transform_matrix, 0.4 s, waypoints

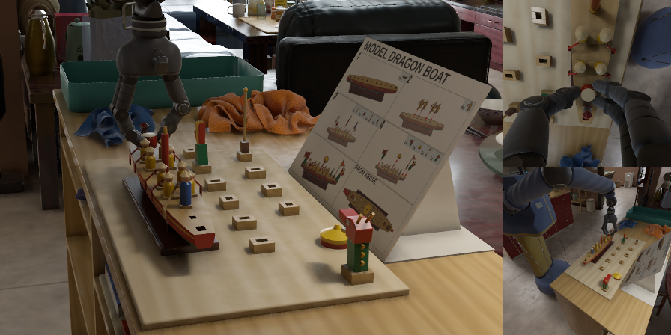R 768 -46 111, 0 2 -100, -94 34 0, 19, tips 0 -22 176, 15 19 178, -15 20 178. Camera 41 -1227 525, 60 73 -32, 78 -62 2
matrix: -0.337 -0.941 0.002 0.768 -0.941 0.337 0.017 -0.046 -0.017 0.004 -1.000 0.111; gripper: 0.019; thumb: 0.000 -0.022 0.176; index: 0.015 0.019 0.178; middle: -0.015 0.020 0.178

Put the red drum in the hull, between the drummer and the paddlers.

matrix: -0.337 -0.941 0.003 0.767 -0.941 0.337 0.017 -0.046 -0.017 0.003 -1.000 0.102; gripper: 0.004; thumb: 0.000 -0.010 0.172; index: 0.015 0.010 0.175; middle: -0.015 0.011 0.175
